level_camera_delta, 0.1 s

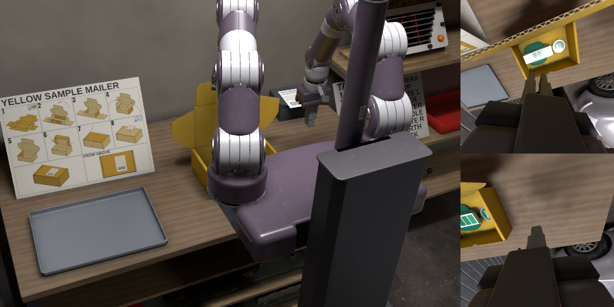R 278 1039 1572, -1 100 0, 92 1 40, 0. L 21 939 1481, -1 100 7, 99 2 -10, 12. Base. Camera 2050, 2 60 80, 100 -3 0

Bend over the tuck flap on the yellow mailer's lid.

R500500500500500500500 L497461502502466500495 B500500500
